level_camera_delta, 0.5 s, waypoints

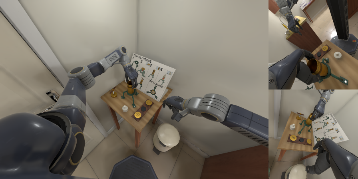R 189 451 253, 0 100 1, -38 -1 93, 42, tips 14 7 125, 15 86 126, 6 43 74, -10 41 66, -22 39 59. L -27 471 493, 0 100 0, -67 -1 74, 51, tips 16 -13 124, 24 -79 125, 7 -80 125, -10 -42 56, -22 -42 51. Base. Camera 652, 0 73 68, 100 0 0

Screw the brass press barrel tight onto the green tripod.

R499500500500500500499t500500500i500500500m500500500r500500500l500500499 L498500500500383500506t499503500i499496500m500498500r500501506l500502504 B500500500
